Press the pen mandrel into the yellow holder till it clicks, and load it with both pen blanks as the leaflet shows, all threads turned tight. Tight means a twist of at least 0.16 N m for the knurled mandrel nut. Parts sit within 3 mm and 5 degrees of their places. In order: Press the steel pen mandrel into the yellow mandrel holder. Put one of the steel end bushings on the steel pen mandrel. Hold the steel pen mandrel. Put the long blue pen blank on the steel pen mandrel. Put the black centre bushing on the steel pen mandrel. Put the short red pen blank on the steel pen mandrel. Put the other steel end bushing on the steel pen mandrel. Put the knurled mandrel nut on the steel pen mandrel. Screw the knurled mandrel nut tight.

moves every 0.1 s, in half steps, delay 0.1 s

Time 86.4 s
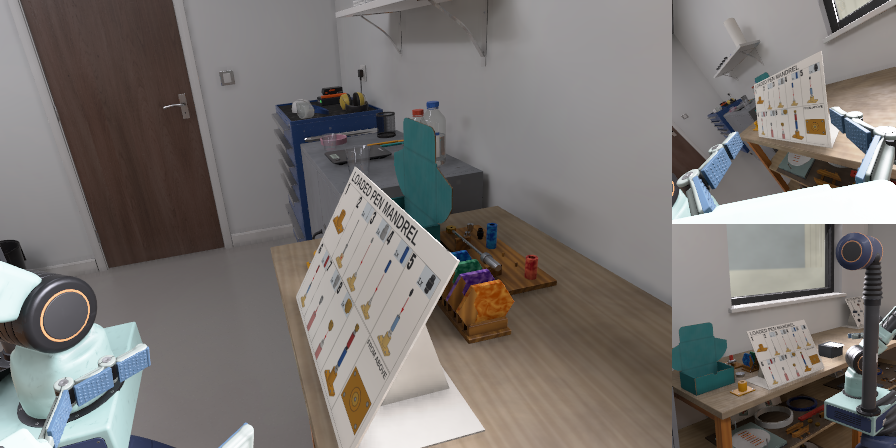C522 R453573335558508581579520442138e362513325

hold
R500496500
R500490500e500490500
R500480500e500478500
R500470500e499468497
R500460500e500460500
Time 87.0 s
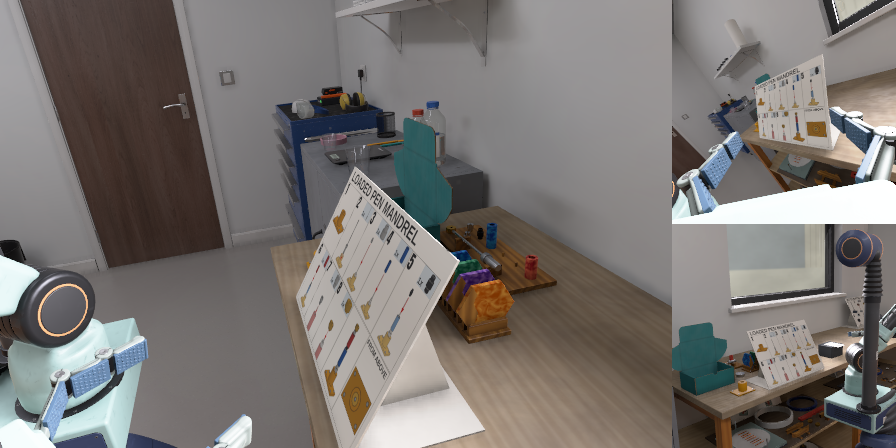C522 R453570335558508581579520442138e362510325

R500450500e500454504
R500450500e501454505
R500454500e501456503
R500456500e500458500
R500458500e500458500
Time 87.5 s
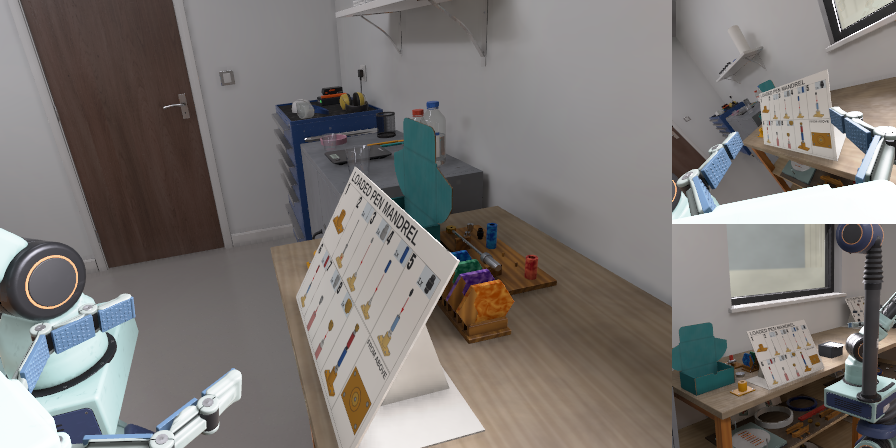C522 R453557335558508581579520442138e362498326

R500458500e500458500
R500462500e499462497
R500460500e498460499
R500458500e500458500
R500460500e501458498
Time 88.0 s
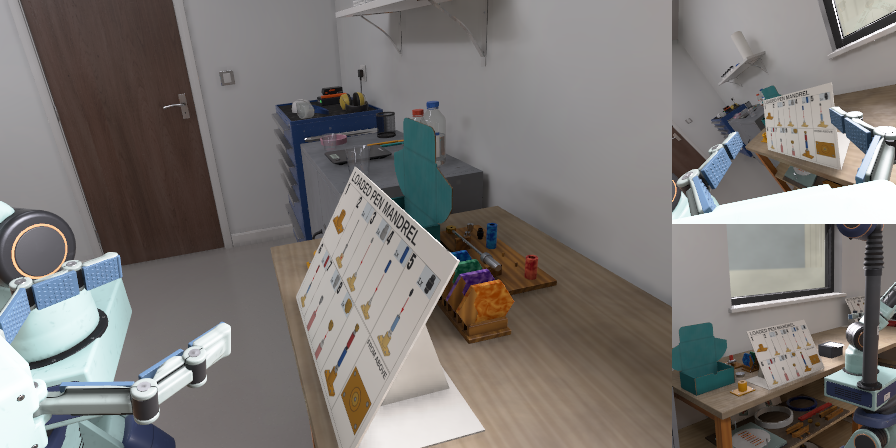C522 R453545335558508581579520442138e362487326

R500456500e500456500
R500456500e500458500
R500458500e500460500
R500460500e500460500
R500464500e501462498
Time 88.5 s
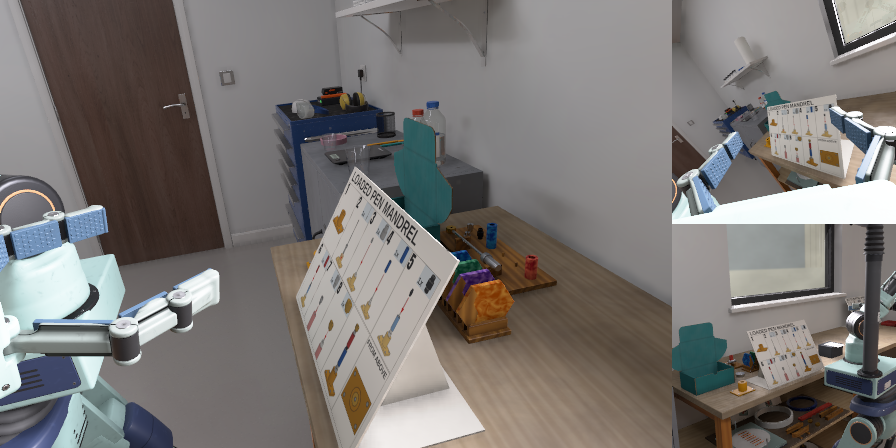C522 R453534335558508581579520442138e362475326

R500462500e501460498
R500460500e499460497
R500460500e498460499
R500462500e498460499
R500468500e499464495
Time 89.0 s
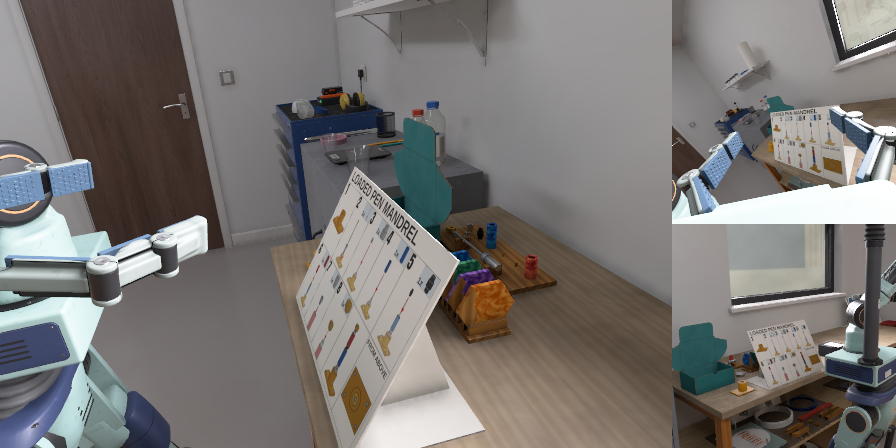C522 R453524335558508581579520442138e362464326

R500480500e500476493
R500490500
hold
hold
hold
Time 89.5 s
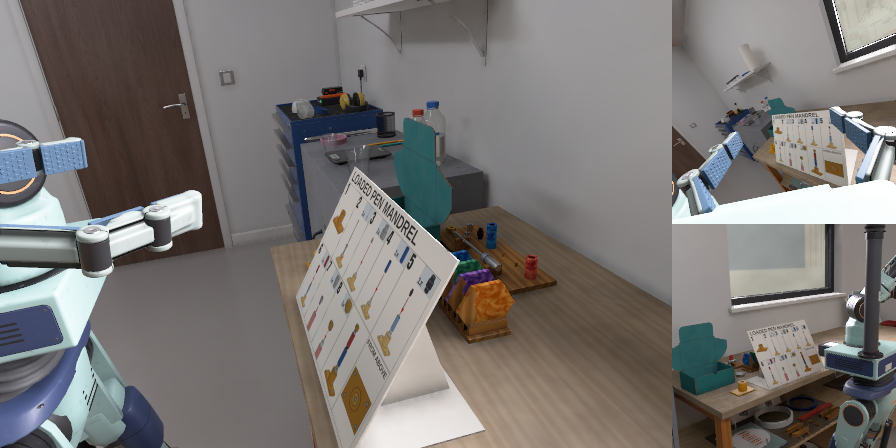C522 R453519335557508581579520442138e362459325

hold
R500500500 B503497499
B509491498
B516483497
B522476496
B527471495
